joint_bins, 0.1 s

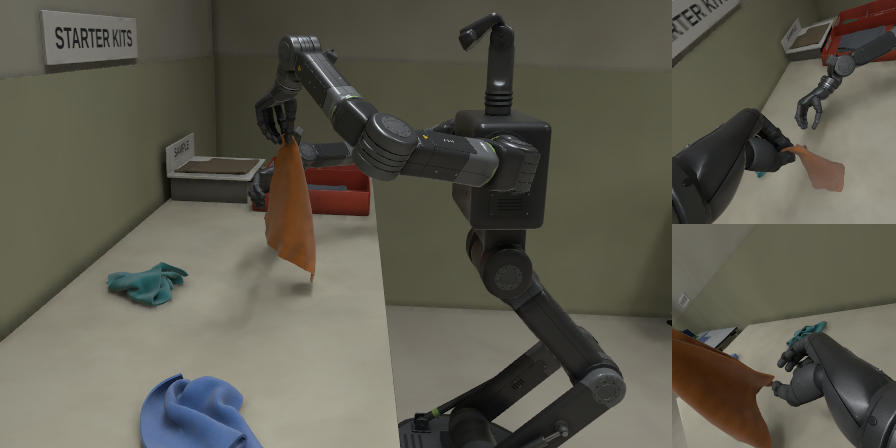R joints 70 43 -72 89 116 -28 30, 559 -41 208, -19 89 -41, 98 21 0, 22, tips 15 29 124, 21 66 125, 4 67 125, -13 65 122, -27 67 110. L joints 103 34 -66 84 99 -82 13, 511 83 382, -12 -12 -98, -70 71 0, 0, tips 16 -37 126, 22 -50 126, 4 -52 127, -12 -47 122, -28 -49 109. Torso joints 282. Base. Camera 375 1477 602, 1 -96 -29, -100 -2 4

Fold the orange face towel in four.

128 125 129 125 128 127 126 51 128 130 127 128 128 128 128 128 128 128 128 128 128 127 128 128 128 128 128 128 128 128 0 128 128 128 128 128 128 128 128 128 128 128 128 128 128 128 128 128 128 128
